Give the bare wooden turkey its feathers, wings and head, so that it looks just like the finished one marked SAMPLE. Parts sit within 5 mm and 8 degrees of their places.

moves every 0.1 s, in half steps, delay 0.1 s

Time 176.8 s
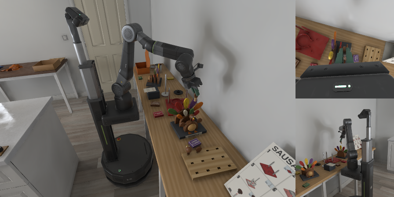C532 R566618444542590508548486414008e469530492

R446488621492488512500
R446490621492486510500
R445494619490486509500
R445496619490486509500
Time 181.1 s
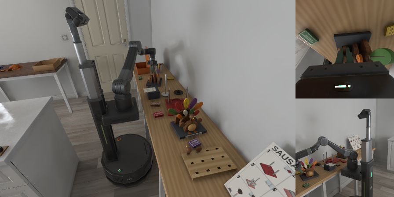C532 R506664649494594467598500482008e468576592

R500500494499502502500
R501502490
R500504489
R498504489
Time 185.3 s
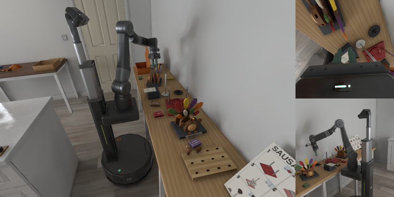C532 R513628586506599486588488453020e455530531

R514474376510514491500
R517478374508514490500
R517480374508512490500
R517480374508512490500
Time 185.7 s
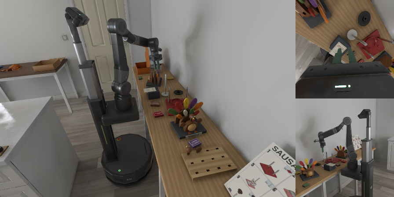C532 R517623559512599493581486444020e444526510

R517482374508514490500
R519484373508514490500
R521486374508514490500
R523488375508514490500
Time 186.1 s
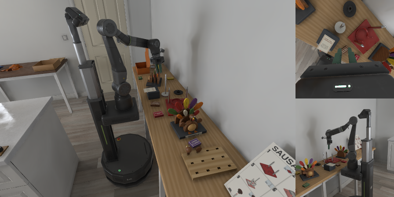C532 R520620531519598499574485434020e431526499

R525490375508514490500
R525492375508514490500
R526496373506514489500
R528498374506514489500
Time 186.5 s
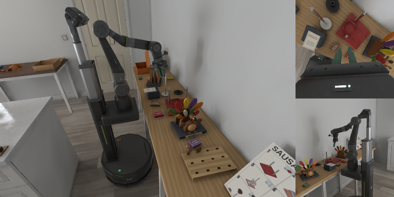C532 R525618503526596503566485426020e424527502

R530502375508514490500
R530506373508514490500
R530510373508514490500
R530516373508514490500
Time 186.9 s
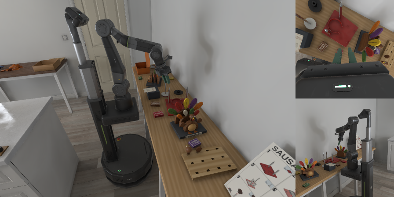C532 R530619479533594507557485419020e430526506

R530522375508514490500
R530528375507514492500
R531532377507514492500
R530538379508514490500
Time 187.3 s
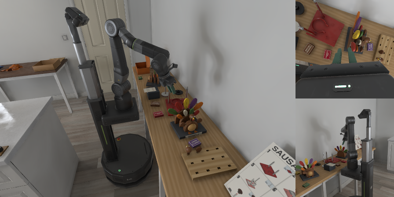C532 R537626449541591509547488412020e452527498

R530544379508514488500
R529548381508514490500
R528552385508514490500
R529556389508514490500
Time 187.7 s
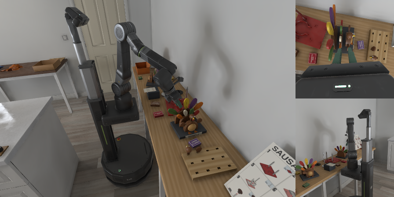C532 R542635426548587511538491408020e464531484

R529558389508514490500
R528560391510514489500
R528562391510514489500
R529560396508514490500
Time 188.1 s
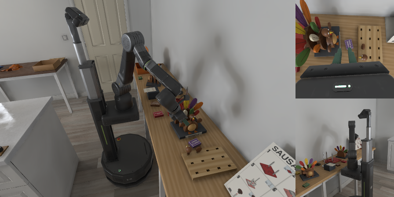C532 R549650398556582512526496403020e479545457

R529558406508514490500
R528552421505512491500
R526542445505508493500
R521530469
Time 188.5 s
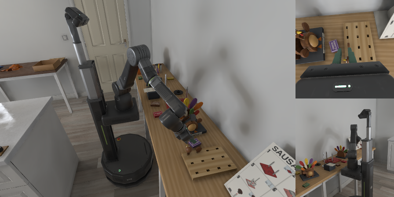C532 R555661381562578511518500402020e485558442

R513514488501502498500
hold
hold
hold
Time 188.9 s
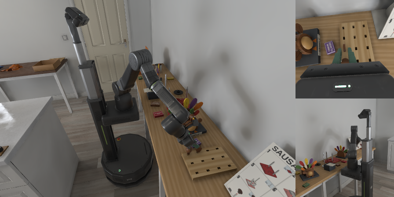C532 R556663379563577511517500401020e486561440

hold
hold
R499498504
hold
R499498504
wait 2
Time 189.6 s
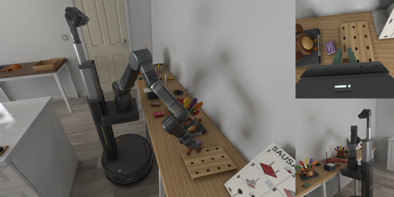C532 R556663380563577511517500401020e486560440

R507516505
R517532506499500497500
R521542505
R520542505
R517534506
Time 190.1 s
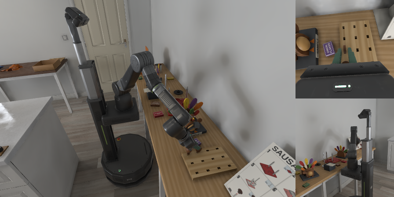C532 R560670380563577511517500401020e490565438

R513526505
R508512503
hold
hold
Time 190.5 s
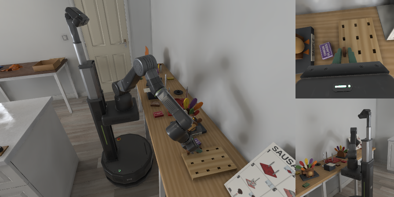C532 R563675381563577511517500401020e492568437

hold
hold
R497498501500500500480
hold
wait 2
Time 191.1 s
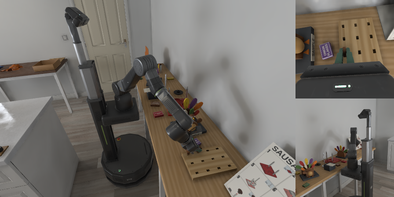C532 R563675381563577511517500401008e492568437

R499494502
R499474502
R499448504500502500500
R495422509503508503500
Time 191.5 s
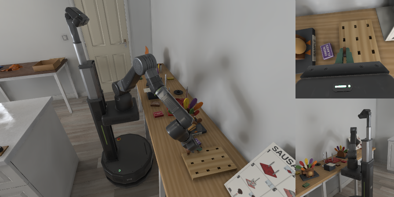C532 R563670381563577510516500401008e491565439

R493404514506512506500
R491400526507516509500
R490404541509518510500
R486412559511520510500
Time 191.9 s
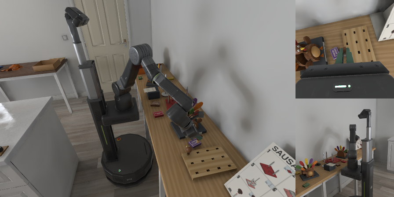C532 R561649387560580508504506400008e485552451

R478418573511522510500
R476426591511522510500
R471434604512522513500
R471442613512524513500
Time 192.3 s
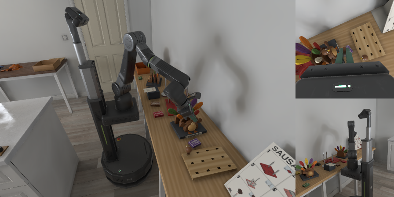C532 R557634402555583505489513402008e479541465

R469448616512524513500
R469450618512524513500
R468452620512524513500
R467456622513524511500
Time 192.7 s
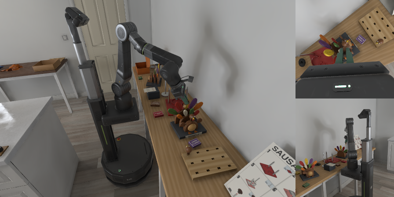C532 R549622431547588503466521408008e462529489

R467462622515522512500
R467468624514522514500
R468472627514524514500
R469478629513524511500
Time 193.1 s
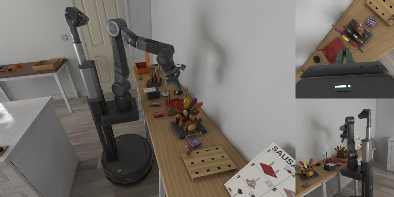C532 R542614458539592504448525418008e446526502

R467486630513524511500
R467494630514524514500
R469500629514524514500
R469508629515524512500
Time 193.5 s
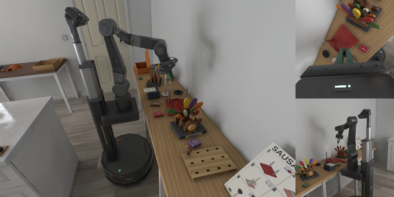C532 R535613486531595505431526432008e432526505

R467516630515524512500
R467524628514524514500
R468530627514522514500
R466536626515522512500
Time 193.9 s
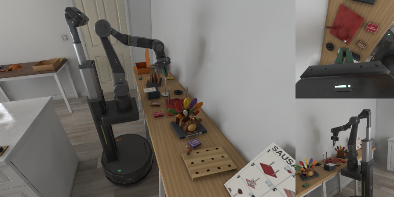C532 R528617514524597509418525449008e428526502

R464542625515524512500
R463548623516524514500
R464552621516524514500
R464554619514524514500
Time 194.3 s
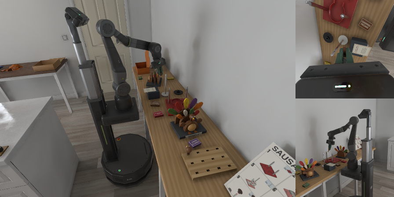C532 R521626537518597514409522465008e432526500

R462558618515524512500
R461562616515524512500
R462564614514524514500
R462566612514524514500
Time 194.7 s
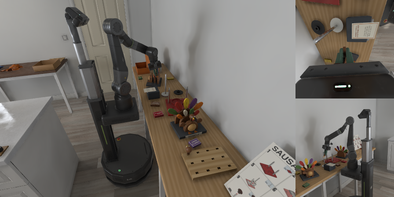C532 R512640565512597520402515487008e445526511

R462566612514524514500
R462564612515524512500
R462564612515524512500
R465562604514522514500
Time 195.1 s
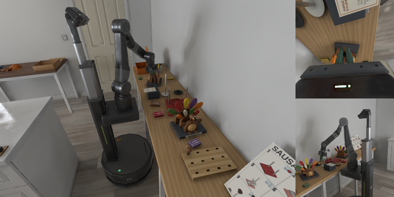C532 R503655590508596528400507507008e454530529

R470556591513520511500
R477542570508514507500
R483528549505508504500
R493514525
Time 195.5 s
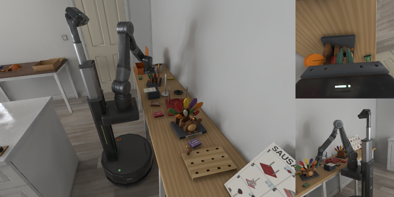C532 R498664605506594532402501517008e457534542

R498504506
R500500500
hold
hold
